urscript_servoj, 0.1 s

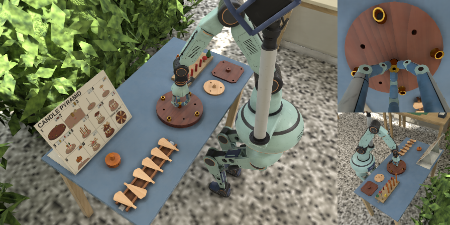R joints -24 20 124 -10 27 -103, 331 159 57, -1 -1 -100, -72 70 0, 16, tips 0 -15 146, 15 8 146, -13 8 146. Torso joints 195. Base. Camera -169 1067 1186, 34 -55 -76, -84 -54 1
servoj([-0.4181, 0.3570, 2.1706, -0.1817, 0.4625, -1.7945])
rq_move(227)
set_thumb([0.000, -0.015, 0.146])
set_index([0.015, 0.008, 0.146])
set_middle([-0.013, 0.008, 0.146])
set_torso([0.195])
set_base([0.000, 0.000, 0.0000])

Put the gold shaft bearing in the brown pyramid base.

servoj([-0.4175, 0.3695, 2.1703, -0.1866, 0.4514, -1.7893])
rq_move(254)
set_thumb([0.000, -0.001, 0.139])
set_index([-0.004, -0.004, 0.135])
set_middle([0.005, -0.002, 0.135])
